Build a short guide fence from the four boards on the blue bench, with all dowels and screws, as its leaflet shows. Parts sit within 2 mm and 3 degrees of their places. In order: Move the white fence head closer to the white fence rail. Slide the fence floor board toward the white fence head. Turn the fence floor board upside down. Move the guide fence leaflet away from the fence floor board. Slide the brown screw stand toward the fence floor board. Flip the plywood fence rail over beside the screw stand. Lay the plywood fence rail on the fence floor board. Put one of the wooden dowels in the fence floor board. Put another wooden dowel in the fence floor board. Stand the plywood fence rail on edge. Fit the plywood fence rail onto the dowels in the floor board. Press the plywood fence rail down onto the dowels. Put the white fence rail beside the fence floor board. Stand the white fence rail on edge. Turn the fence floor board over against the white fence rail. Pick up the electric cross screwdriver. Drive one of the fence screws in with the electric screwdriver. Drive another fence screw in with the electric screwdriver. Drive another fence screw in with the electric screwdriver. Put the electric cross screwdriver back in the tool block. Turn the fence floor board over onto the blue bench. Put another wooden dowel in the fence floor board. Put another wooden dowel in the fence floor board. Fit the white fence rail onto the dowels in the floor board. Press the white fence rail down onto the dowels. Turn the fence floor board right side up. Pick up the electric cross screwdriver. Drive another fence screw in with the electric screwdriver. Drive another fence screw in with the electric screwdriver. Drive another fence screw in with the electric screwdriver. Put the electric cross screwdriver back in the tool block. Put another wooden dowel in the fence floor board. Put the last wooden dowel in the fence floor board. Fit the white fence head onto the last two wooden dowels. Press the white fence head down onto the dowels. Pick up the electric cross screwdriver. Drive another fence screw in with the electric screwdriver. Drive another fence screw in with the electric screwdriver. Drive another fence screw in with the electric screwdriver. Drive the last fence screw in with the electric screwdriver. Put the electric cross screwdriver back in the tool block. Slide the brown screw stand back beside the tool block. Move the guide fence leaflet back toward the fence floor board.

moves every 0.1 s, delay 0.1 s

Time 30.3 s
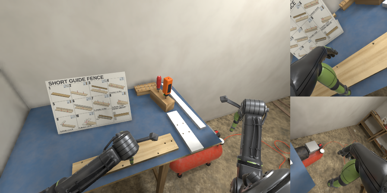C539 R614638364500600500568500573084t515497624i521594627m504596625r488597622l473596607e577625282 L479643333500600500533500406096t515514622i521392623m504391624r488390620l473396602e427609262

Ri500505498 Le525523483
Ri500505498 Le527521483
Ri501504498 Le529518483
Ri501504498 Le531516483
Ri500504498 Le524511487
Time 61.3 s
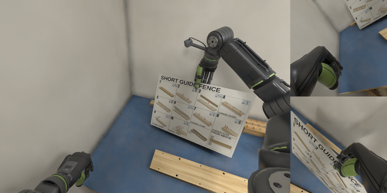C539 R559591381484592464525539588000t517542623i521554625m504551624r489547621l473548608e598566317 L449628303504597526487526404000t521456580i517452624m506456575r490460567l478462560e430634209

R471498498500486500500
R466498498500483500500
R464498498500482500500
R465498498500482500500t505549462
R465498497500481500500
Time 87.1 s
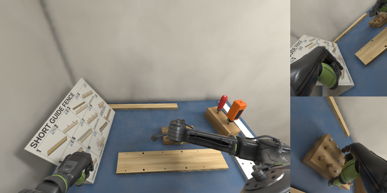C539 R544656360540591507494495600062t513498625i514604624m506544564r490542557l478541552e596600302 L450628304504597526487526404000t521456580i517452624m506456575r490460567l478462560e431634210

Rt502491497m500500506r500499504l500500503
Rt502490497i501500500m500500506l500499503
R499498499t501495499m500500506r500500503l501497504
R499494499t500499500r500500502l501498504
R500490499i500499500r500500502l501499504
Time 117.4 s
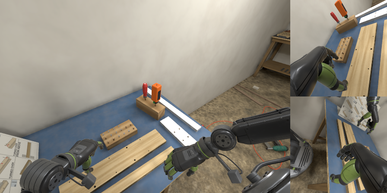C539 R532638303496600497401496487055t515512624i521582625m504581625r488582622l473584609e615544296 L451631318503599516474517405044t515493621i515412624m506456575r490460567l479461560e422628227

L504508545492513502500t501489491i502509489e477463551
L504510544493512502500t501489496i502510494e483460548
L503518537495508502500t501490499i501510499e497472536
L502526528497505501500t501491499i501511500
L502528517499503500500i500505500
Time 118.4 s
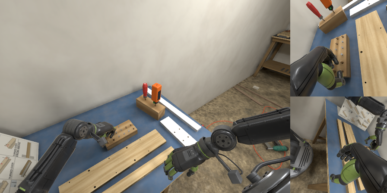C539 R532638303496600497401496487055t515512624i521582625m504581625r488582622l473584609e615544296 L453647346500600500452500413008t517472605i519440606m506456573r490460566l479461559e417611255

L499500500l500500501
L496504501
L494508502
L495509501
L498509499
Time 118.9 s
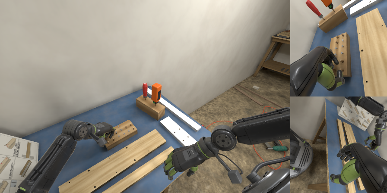C539 R532638303496600497401496487055t515512624i521582625m504581625r488582622l473584609e615544296 L452649347500600500452500412008t517470606i518437608m506456574r490460566l478461559e417611255

L500508498
L500508499
hold
L500501498
hold
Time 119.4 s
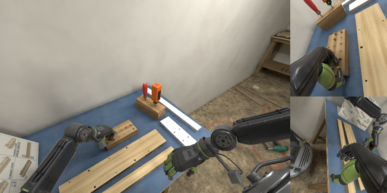C539 R532638303496600497401496487055t515512624i521582625m504581625r488582622l473584609e615544296 L451654347500600500452500412008t517470606i518437608m506456574r490460566l478461560e418612255

L499499499t500495500i500505500
hold
hold
Li500505500
Lt500499500i500505500
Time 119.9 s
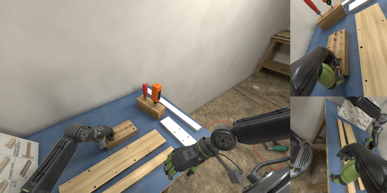C539 R532638303496600497401496487055t515512624i521582625m504581625r488582622l473584609e615544296 L451654347500600500452500412002t517466606i518441608m506456574r490460566l478461560e418612255

Lt500503500
Li500503500
Lt501499499i501502499m500500499r500500499
Lt501494498i501504497m500500497r500500497l501500497
hold
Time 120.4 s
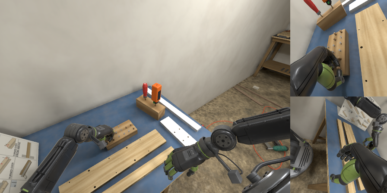C539 R532638303496600497401496487055t515512624i521582625m504581625r488582622l473584609e615544296 L451654347500600500452500412001t517467606i519446608m506456574r490460566l478461560e418612255

Li500504498m500500497r500500497
Lm500500497r500500497l501500497
Lm500500497r500500497
Lt500496498i501504498m500500497r500500497
Lm500500497r500500497l500500498
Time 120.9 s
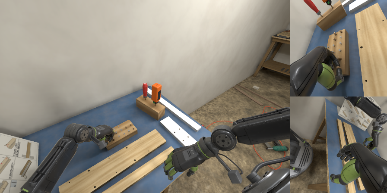C539 R532638303496600497401496487055t515512624i521582625m504581625r488582622l473584609e615544296 L451654347500600500452500412000t518465606i519446608m507456569r490460561l479461555e418612255

L500496498
L500491498m500500497r500499497l500500498
L499486499
L499483499m500500497l500499499
L500474499
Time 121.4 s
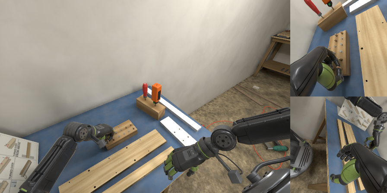C539 R532638303496600497401496487055t515512624i521582625m504581625r488582622l473584609e615544296 L451651347500600500452500412000t517465606i519446608m507456565r491460558l479461552e417611255

L500460499m500499498r499499499l500499499
L499462495500498500500
L498480488500494500500
L497495480500489500500r500498499l500499499
L497499473500485500500
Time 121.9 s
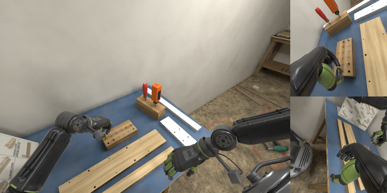C539 R532638303496600496401496487055t515512624i521582625m504581625r488582622l473584609e615544296 L451636345500600500455500411000t517465606i519446608m507455563r490459557l479459551e414608256

L497499469499484500500
L497499469499483500500
L497500469500483500500
L497500469500483500500
L496499469499483500500
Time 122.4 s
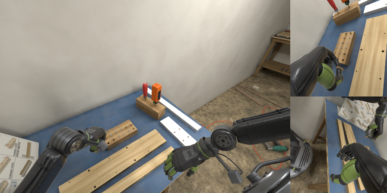C539 R532638303496600496401496487055t515512624i521582625m504581625r488582622l473584609e615544296 L450636330500600501484501401000t517465606i519446608m507455563r490457556l478458551e412617243

L496499470499484500500
L497499470499484500500
L497499469499483500500
L497501470500483501500
L497503472500483501500
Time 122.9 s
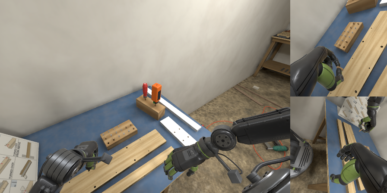C539 R532638303496600496401496487055t515512624i521582625m504581625r488582622l473584609e615544296 L448636314501600500516500401000t517465606i519446608m507455563r490457556l478458551e414623233

L497512475499487500500
L498527477499493500500
L498533482
L499529488e496502478
L499519493500500500500
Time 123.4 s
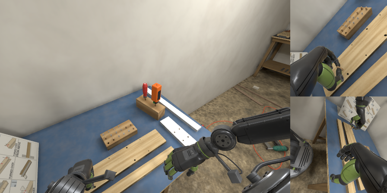C539 R532638303496600497401496487055t515512624i521582625m504581625r488582622l473584609e615544296 L447644302500600500535500406000t517465606i519446608m507455563r490457556l478458551e416628219

L499509497
hold
hold
hold
hold
L499504499503500500500
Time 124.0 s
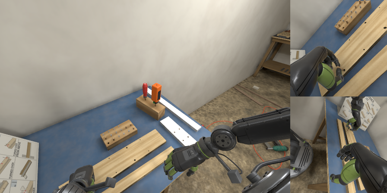C539 R532638303496600497401496487055t515512624i521582625m504581625r488582622l473584609e615544296 L447651300500600500535500406000t517465606i519446608m507455563r490457556l478458551e415628216

L498508499506500499500
L498508498
L498505499
L500504499
L500503499
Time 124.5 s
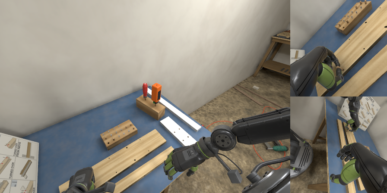C539 R532638303496600497401496487055t515512624i521582625m504581625r488582622l473584609e615544296 L446654300501600505535505406000t517465606i519446608m507455563r490457556l478458551e415628212

hold
L499500499
hold
hold
hold
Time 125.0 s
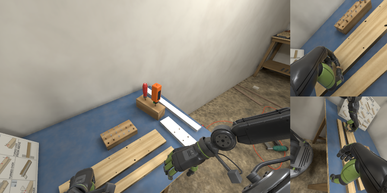C539 R532638303496600497401496487055t515512624i521582625m504581625r488582622l473584609e615544296 L447655300501600505535505406000t517465606i519446608m507455563r490457556l478458551e415628211

hold
hold
L499500500
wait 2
Lt502493497i501507496m500500501r500500501l500500501
Lt503483490i503515489m500500503r500501502l501500502
L499502499t505473481i506524480
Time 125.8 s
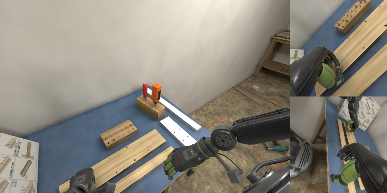C539 R532638303496600497401496487055t515512624i521582625m504581625r488582622l473584609e615544296 L446656300501600505535505406000t517465606i519447607m507455563r490457556l478458551e415628211

L499505499t505469476i507526475m500500501
L499507499i507527475m500500499r499499499l500500499
L499508499m500500498
L499509500
L499511500r500500499
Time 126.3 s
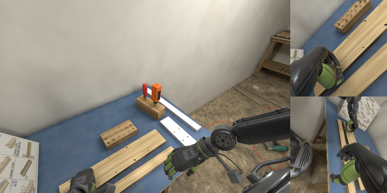C539 R532638303496600497401496487055t515512624i521582625m504581625r488582622l473584609e614545297 L446657300501600506535506406000t518464606i519446607m507455564r490457557l478459552e415628211

L499513500
L499514500
hold
hold
hold
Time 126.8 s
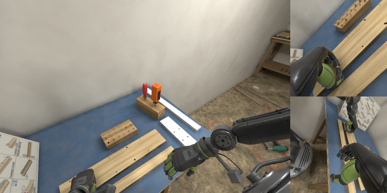C539 R532638303496600497401496487055t515512624i521582625m504581625r488582622l473584609e614545297 L446658301501600507535506406000t518463605i519445607m507455563r490457556l478459551e415628211

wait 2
L499508500
L498504500
L498501500
L498498500
hold
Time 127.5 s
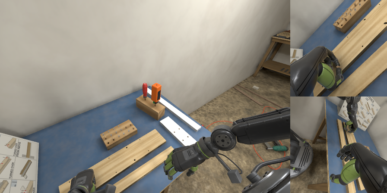C539 R532638303496600497401496487055t515512624i521582625m504581625r488582622l473584609e614545296 L446658300501600506535505406000t518463606i519445608m507455563r490457556l478459551e415628210

L499498500
Lt505471474i507529473
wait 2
L500500499
L500501499t504476482i506524481
L500502499500500500500t501491495i502510495
Lt500501500i500499500
L500502499t500503500i499497500
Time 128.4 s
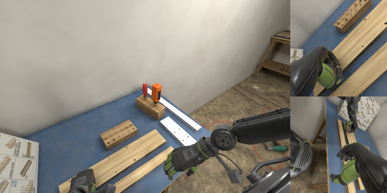C539 R532638303496600497401496487055t515512624i521582625m504581625r488582622l473584609e615544296 L446658300500600506535506406000t518463606i519445608m507455563r490457556l478459551e415628210

Lt500505500i498495500
Lt500508500i498491499m500501505r500501502l500500503
Lm500502507r500502506l500501503
Lt500503501i499496500m500502508r500501504l501502506
L499498499m500500506r500501503
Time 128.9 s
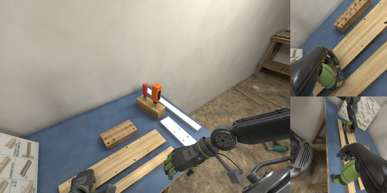C539 R532638303496600497401496487055t515512624i521582625m504581625r488582622l473584609e615544296 L446658300500600506535505406009t518470606i518437607m507457567r490459558l478459553e415628210

L499491499t500499500r500500502l500500503
L499483499m500499503l500500502
L500476500r500500502l500500502e497498510
L500471500r500500502e496497514
L499464500r500500502
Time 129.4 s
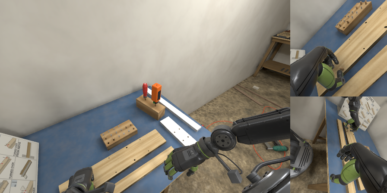C539 R532638303496600497401496487055t515512624i521582625m504581625r488582622l473584609e615544296 L446652300500600506535505406009t518470606i518436608m507457574r490459563l478460558e414628212

L499461500r500500502
L499474499
hold
hold
hold
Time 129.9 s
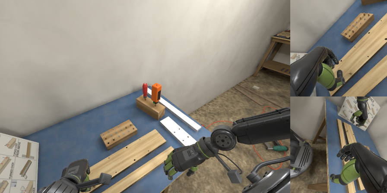C539 R532638303496600497401496487055t515512624i521582625m504581625r488582622l473584609e615544296 L446638300500600506535505406009t518470606i518436608m507456574r490459565l478461559e414627219

L503499513500501500500
L506498527499502500500
L509497540499504500500
L510497548499505500500
L510496552499505501500
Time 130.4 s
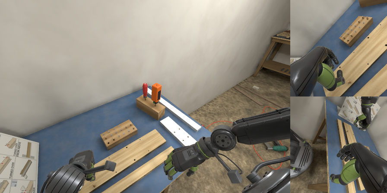C539 R532638303496600497401496487055t515512624i521582625m504581625r488582622l473584609e615544296 L449638310501600504532504405009t518470606i518436608m507456574r490459565l478461559e417626229

L510496552499505501500
L511496551499505500500
L511497550499505500500e513479540
L510507546500505500500
L508519539500504500500
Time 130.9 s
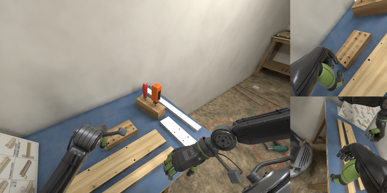C539 R532638303496600497401496487055t515512624i521582625m504581625r488582622l473584609e615544296 L454637338500600500523500403009t518470606i518436608m507456574r490459565l478461559e425617252

L506525525e508492513
L503523512e499494506
L500514503e497498501
hold
hold
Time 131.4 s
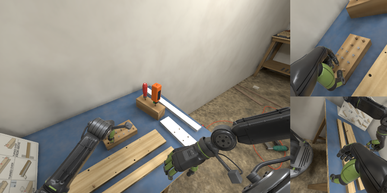C539 R532638303496600497401496487055t515512624i521582625m504581625r488582622l473584609e614544296 L457647351500600499519499402009t518470606i518436608m507456574r490459565l478461559e428612259

hold
L499505499
L498510498
L499511498
L499509498
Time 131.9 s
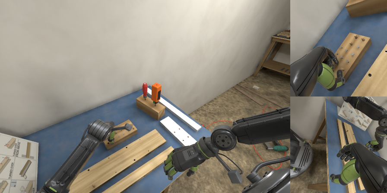C539 R532638303496600496401496487055t515512624i521582625m504581625r488582622l473584609e614544296 L457649351500600500519500402009t518470606i518436608m507456574r490459565l478461559e428613258

L500508498
L500506499
L500503499
hold
hold
